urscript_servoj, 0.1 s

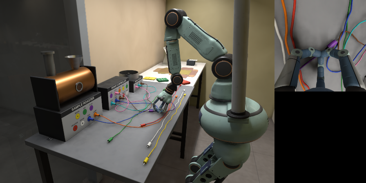R joints 10 38 145 -29 -37 52, 345 2 4, 42 20 -89, 78 -58 23, 0, tips 0 -6 132, 4 4 133, -7 6 132. Torso joints 287. Base. Camera 4 1033 534, 40 -85 -34, -91 -42 -1
servoj([0.1774, 0.6575, 2.5381, -0.5102, -0.6422, 0.8997])
rq_move(255)
set_thumb([0.000, -0.006, 0.132])
set_index([0.004, 0.004, 0.133])
set_middle([-0.007, 0.006, 0.132])
set_torso([0.287])
set_base([0.000, 0.000, 0.0000])

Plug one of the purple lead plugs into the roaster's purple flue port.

servoj([0.2221, 0.5894, 2.5265, -0.7306, -0.5671, 0.9572])
rq_move(229)
set_thumb([0.000, -0.017, 0.133])
set_index([0.015, 0.008, 0.132])
set_middle([-0.014, 0.008, 0.132])
